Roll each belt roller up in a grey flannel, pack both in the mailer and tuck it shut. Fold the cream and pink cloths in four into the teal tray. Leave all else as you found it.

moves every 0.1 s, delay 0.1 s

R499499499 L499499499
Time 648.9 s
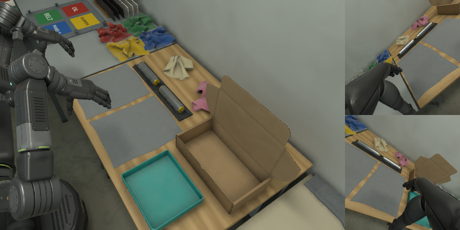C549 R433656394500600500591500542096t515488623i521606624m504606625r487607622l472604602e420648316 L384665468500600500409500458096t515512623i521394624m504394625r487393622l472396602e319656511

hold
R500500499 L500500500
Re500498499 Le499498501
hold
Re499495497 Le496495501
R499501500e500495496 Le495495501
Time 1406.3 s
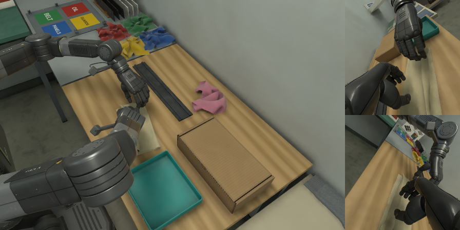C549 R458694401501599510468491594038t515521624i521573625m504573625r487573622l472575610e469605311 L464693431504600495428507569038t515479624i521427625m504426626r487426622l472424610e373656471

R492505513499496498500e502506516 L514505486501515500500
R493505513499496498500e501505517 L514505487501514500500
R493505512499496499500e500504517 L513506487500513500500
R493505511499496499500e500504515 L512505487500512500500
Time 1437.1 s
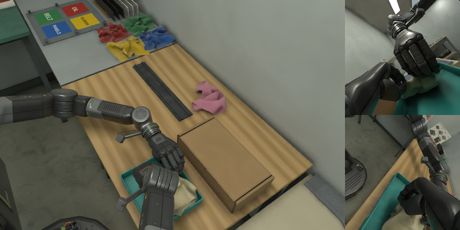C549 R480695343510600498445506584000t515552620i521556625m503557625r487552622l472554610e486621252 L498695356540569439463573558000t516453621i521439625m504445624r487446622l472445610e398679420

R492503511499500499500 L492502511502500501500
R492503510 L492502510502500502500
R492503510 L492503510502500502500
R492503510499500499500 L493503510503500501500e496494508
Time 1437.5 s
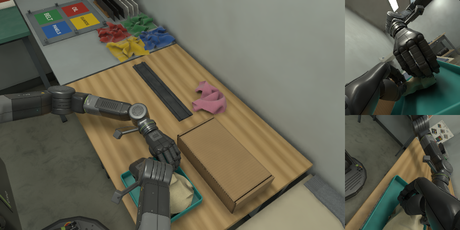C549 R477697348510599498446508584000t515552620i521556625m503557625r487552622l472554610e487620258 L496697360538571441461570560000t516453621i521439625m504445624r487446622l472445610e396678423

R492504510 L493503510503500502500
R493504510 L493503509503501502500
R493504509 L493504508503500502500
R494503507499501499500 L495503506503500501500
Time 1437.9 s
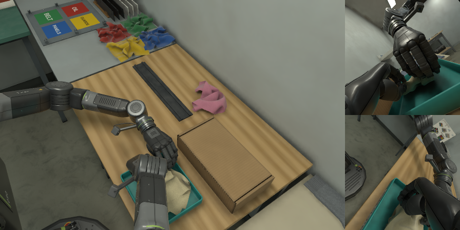C549 R474699352511599496446509583000t515552620i521556625m503557625r487552622l472554610e488619263 L493699364536575444459566563000t516453621i521439625m504445624r487446622l472445610e394676426

R495502505 L496501505502500501500
L497500503
hold
R499499500
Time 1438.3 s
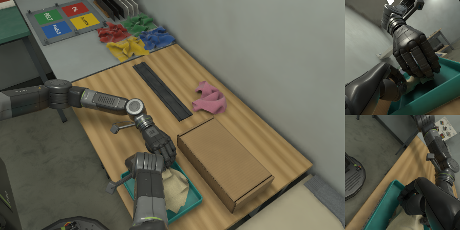C549 R473700353512599495446510584000t515552620i521556625m503557625r487552622l472554610e488619266 L492700365535576446459565564000t516453621i521439625m504445624r487446622l472445610e393675427

hold
L499499500
R499496500 L499497500
R499492500 L499492500
R499488500499500500500 L499487501
R500484501 L500484501
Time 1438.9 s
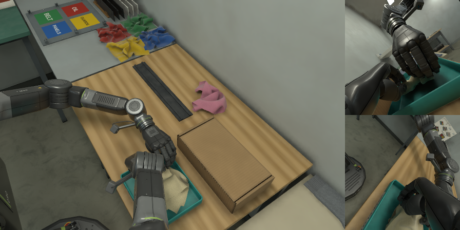C549 R473698353512599495446510584000t515552620i521556625m503557625r487552622l472554610e488618265 L492698366535576446459565564000t516453621i521439625m504445624r487446622l472445610e393674428

R500481502499500499500 L500482501
R500479502498500499500 L500479501e502486506
R499479501 L499478501
R499479501499500499500 L499478501
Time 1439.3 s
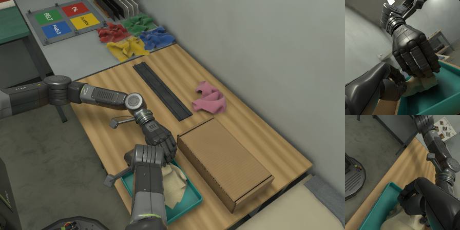C549 R474691354512599493446513583000t515552620i521556625m503557625r487552622l472554610e486614265 L493691366535576446459565564000t516453621i521439625m504445624r487446622l472445610e394669430

R498478502499500499500 L498479503
R497477505 L497477505
R495476509499500499500 L495477508
R493475512498500499500 L493474512
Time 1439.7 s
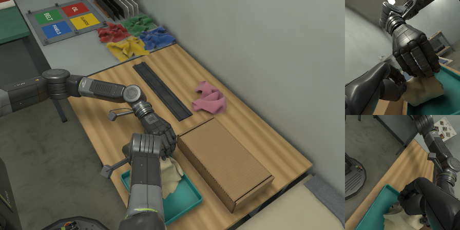C549 R473682355513599492447514583000t515552620i521556625m503557625r487552622l472554610e485610266 L492682368535576446459565564000t516453621i521439625m504445624r487446622l472445610e393665432

R492475515 L492475515e493483510
R491476518 L490476517e492485510
R490481519499500499500 L490480518
R490486519 L490485519
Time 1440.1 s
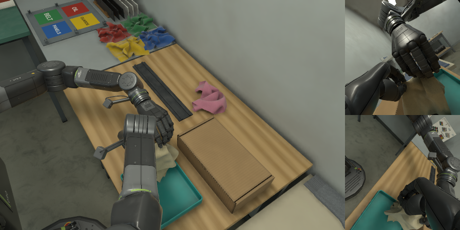C549 R470672362514599490447516583000t515552620i521556625m503557625r487552622l472554610e483604273 L489672374535576446459565564000t516453621i521439625m504445624r487446622l472445610e390659437

R490491519499500499500 L490491519
R489496519 L490496519501500500500
R489499521 L489499521
R488500522499500500500 L488500522501500501500e488497507
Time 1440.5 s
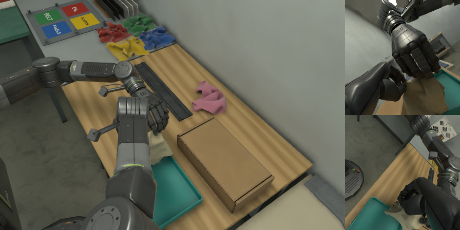C549 R466669370515598489447518583000t515552620i521556625m503557625r487552622l472554610e481602282 L485669382535577446459564565000t516453621i521439625m504445624r487446622l472445610e385659439

R487499524499500499500 L488499523e487496507
R486500524 L487499524501500501500e487497507
R486500524500501499500e491496528 L486500524e487499506
R487500523e491497526 L487500523501500501500
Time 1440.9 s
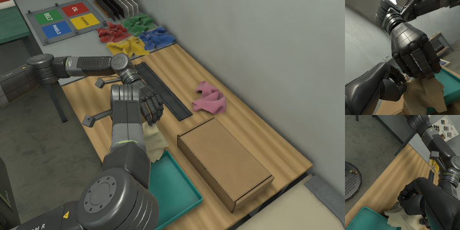C549 R461670380516598487447519583000t515552620i521556625m503557625r487552622l472554610e478601294 L480670393534578447458563565000t516453621i521439625m504445624r487446622l472445610e379657442

R488499522500500499500e491498525 L488499521
R489501519 L489501519
R490501516 L491501516501500501500
R492501512500500500500 L493501512
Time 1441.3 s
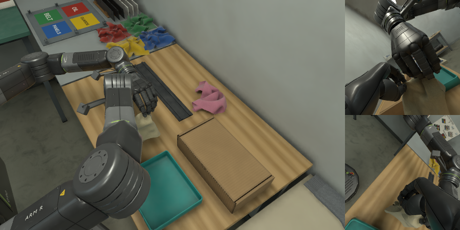C549 R456670389517598487447520583000t515552620i521556625m503557625r487552622l472554610e475600303 L475670402534578448457562565000t516453621i521439625m504445624r487446622l472445610e375657444

R494501508 L494500508
R496503505 L495503505
R497504504 L496504504
R497505502 L498505502
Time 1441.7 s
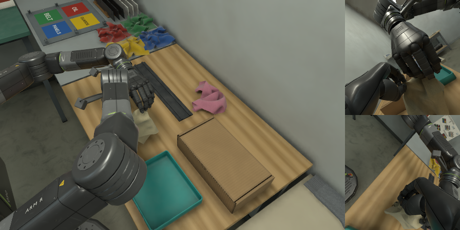C549 R454671393517598486447521583000t515552620i521556625m503557625r487552622l472554610e474601307 L473672406534579448457562566000t516453621i521439625m504445624r487446622l472445610e373658445

R498504501 L499503501
L499501499
hold
hold
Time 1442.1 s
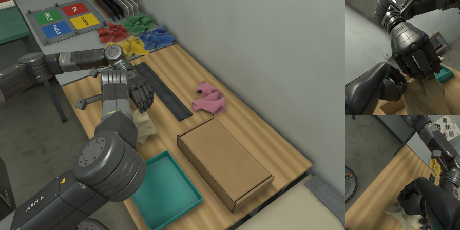C549 R454673394517598486447521583000t515552620i521556625m503557625r487552622l472554610e474602308 L472673407533579448457562566000t516453621i521439625m504445624r487446622l472445610e372658445

hold
hold
hold
R500499497 L501499498
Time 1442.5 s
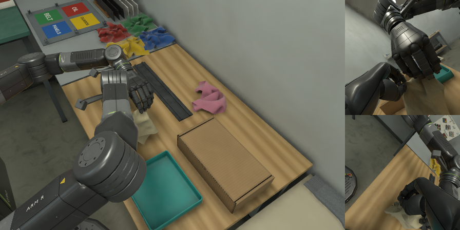C549 R454673394517598487447520583000t515552620i521556625m503557625r487552622l472554610e474602308 L472673407533579448457562566000t516453621i521439625m504445624r487446622l472445610e372658445

L501499497
hold
hold
hold
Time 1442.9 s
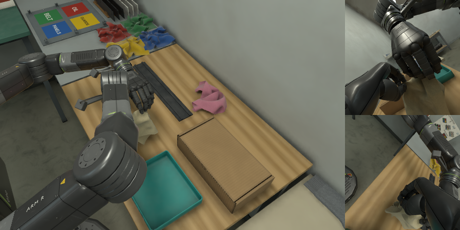C549 R454673394517598487447520583000t515552620i521556625m503557625r487552622l472554610e474601308 L473673406533579448457562566000t516453621i521439625m504445624r487446622l472445610e373658444

R500499499
hold
hold
hold
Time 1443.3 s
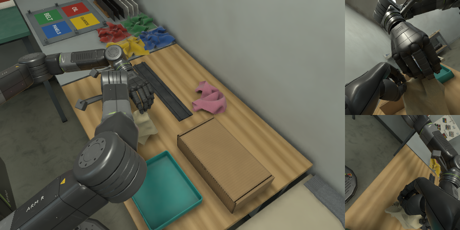C549 R454673394517598487447520583000t515552620i521556625m503557625r487552622l472554610e474602308 L473673406533579448457562566000t516453621i521439625m504445624r487446622l472445610e373658444

hold
R500498498 L499498500
R500497498500501500500 Lt502483492i499516494m500504498l500499500
R500496498 L499497501501499499500t500497498i500509497m500500499r500497500l500496500
R500496498501501501500 L499496501t499510503i500502500m500496501r500494500l500494500
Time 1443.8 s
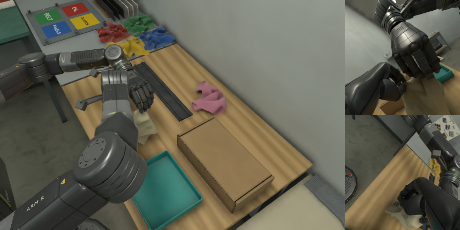C549 R454673394517598486448520583000t515552620i521556625m503557625r487552622l472554610e474601307 L472673407534579448457562566000t516453621i521439625m504445624r487446622l472444609e372658445

R500496498502501501500 L499496502500499500500t499516503i500498500m500493501r500492500l500492500
R500496497 L499496502500499500500t499515503i500499500m500495501r500495500l500496500
R501495497501502500500 L499496503500498500500t499513501i500494500m500493500r500493500l500493500
R501495497501502501500 L498495503t500504500i500498500m500498500r500498500l500498500
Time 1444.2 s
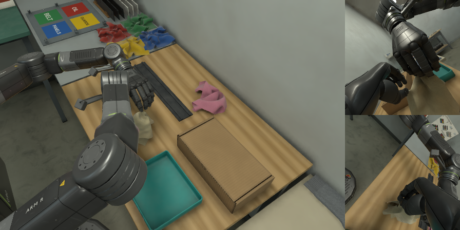C549 R454671393516598488449519584000t515552620i521556625m503557625r487552622l472554610e474600306 L472672408535579449456562565014t515468624i521439625m504439625r487439622l472437610e371658445

R502494497502502501500 L497495504500498500500t500504500i500495500m500496500r500495500l500495500
R502493496502502501500 L497495505499497501500
R504492496502503501500 L496495507498495502500t500503500i500496500m500497500r500496500l500496500
R505491495502503502500 L495495508497493503500m500497500e488495504
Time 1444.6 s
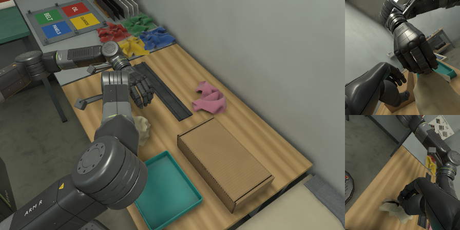C549 R455669393514598490451516586000t515552620i521556625m503557625r487552622l472554610e475600303 L471670411536579450453562563023t515472624i521434625m504434625r487433622l472432610e369657446

R508489494503504502500 L494495510497492503500t500502500i500498500r500498500l500498500
R509488493503504502500 L494494511497491504500t500503500i500498500m500497500r500497500l500497500
R510488493503504502500 L493495512496490505500i500498500r500498500
R510488493503504503500 L493494511495489505500t500503500i500497500m500498500r500498500l500497500
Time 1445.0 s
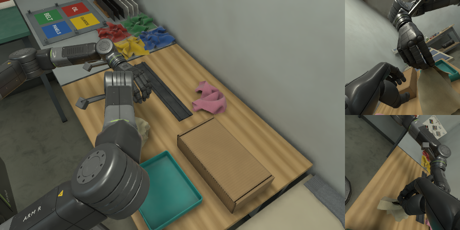C549 R458665391511599493456511589000t515552620i521556625m503557625r487552622l472554610e476599298 L469669416538578451442562553029t515475624i521431625m504431625r487430622l472428610e362655448

R512486492504504503500 L493494512494489506500i500498500
R512486492504504502500 L494494511494489506500t500502500i500498500m500498500r500498500l500498500
R512486491504504502500 L494494511494488506500
R512487491503504502500 L494494510494488506500t500502500i500498500m500497500r500497500l500498500
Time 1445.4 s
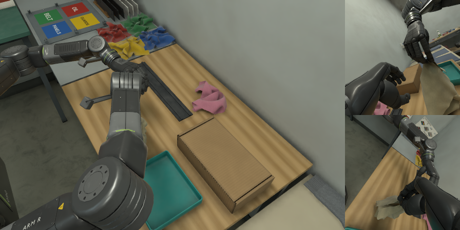C549 R463660388507600498461505592000t515552620i521556625m503557625r487552622l472554610e478599291 L467667421539577450430560538034t515478624i521429625m504429625r487428622l473426610e355653449

R512487492503504502500 L495495508494488506500r500498500
R513487492503504502500 L496496507494488506500t501503500i500498500m500498500r500498500l500498500
R513488492504504502500 L496496505494489506500e488488502
R512489491503504502500 L497496502494490505500i500499500r500499500
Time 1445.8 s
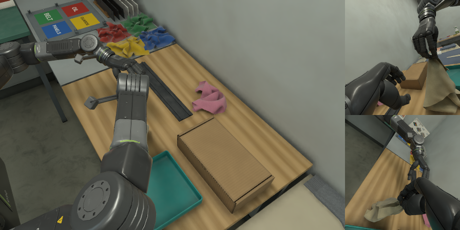C549 R468655386503600502466499594000t515552620i521556625m503557625r487552622l472554610e480599285 L465665425541576450419556519038t515480624i521427625m504426625r487426622l473424610e349649450

R511490491503503502500 L498496499494490505500
R511489492503503501500 L499497497493490505500i500499500m500499500r500499500
R512490491503503501500 L499497496492490504500
R513489491503504501500 L499497495491490504500
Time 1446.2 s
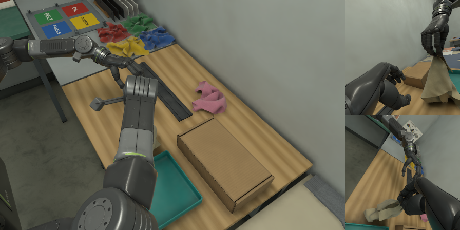C549 R473651383502600506471494596000t515552620i521556625m503557625r487552622l472554610e481600279 L464664425543574449414551501040t515481624i521426625m504426625r487425622l473423610e345646450

R513489490503503502500 L498497494490489504500
R514489490503503502500 L498497492489489504500t500501500l500499500
R514489489503503501500 L498498491488489504500
R514489490503504501500 L499498491488489504500
